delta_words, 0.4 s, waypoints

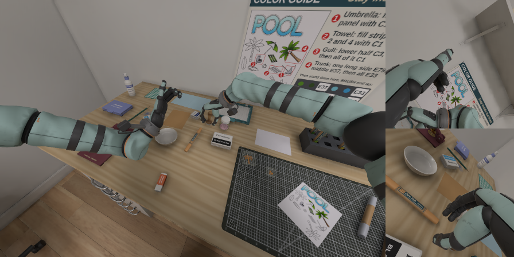R 68 358 416, -1 100 -2, -86 0 51, 31, tips 12 17 105, 20 61 106, 6 61 105. L -32 191 330, 89 -46 -1, 7 15 -99, 0, tips 55 -80 67, 19 -57 83, 4 -59 87. Base. Head 0 23. Camera 432, 0 69 72, 100 0 0

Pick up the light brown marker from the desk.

R left 34 down 12 away 13 tipaway 1 ccw 4 open 1t500500500i500500500m500500501 L right 0 tipaway 0t499499500i500500500m500500500 B500500500
